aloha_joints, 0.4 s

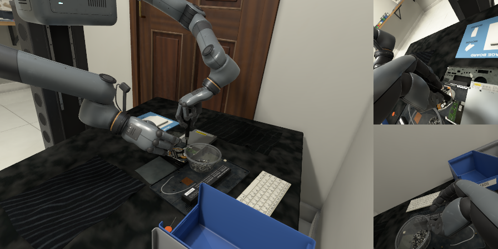R joints 35 50 -73 102 151 31 -16, 541 -29 638, 30 81 -50, 94 -34 1, 8, tips 16 29 123, 25 64 125, 6 44 75, -13 40 67. L joints 48 47 -66 85 107 -71 -97, 484 129 618, 2 -6 -100, 64 77 -4, 7, tips 16 -34 123, 24 -57 124, 6 -59 124, -14 -43 56. Torso joints 527. Base. Camera 883 -468 960, -50 74 -44, 81 59 7
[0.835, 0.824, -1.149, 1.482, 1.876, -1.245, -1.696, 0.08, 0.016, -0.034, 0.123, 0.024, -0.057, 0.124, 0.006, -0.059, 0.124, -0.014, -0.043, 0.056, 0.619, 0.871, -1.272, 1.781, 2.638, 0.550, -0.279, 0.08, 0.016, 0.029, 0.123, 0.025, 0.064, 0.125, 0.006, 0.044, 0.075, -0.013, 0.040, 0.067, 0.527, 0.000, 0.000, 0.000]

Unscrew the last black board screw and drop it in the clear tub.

[0.711, 1.013, -1.165, 1.770, 1.696, -0.773, -1.078, 0.00, 0.022, -0.069, 0.106, 0.023, -0.039, 0.116, 0.006, -0.040, 0.114, -0.013, -0.042, 0.057, 0.620, 0.872, -1.272, 1.781, 2.641, 0.550, -0.280, 0.08, 0.017, 0.029, 0.124, 0.025, 0.063, 0.125, 0.006, 0.044, 0.075, -0.013, 0.040, 0.067, 0.527, 0.000, 0.000, 0.000]
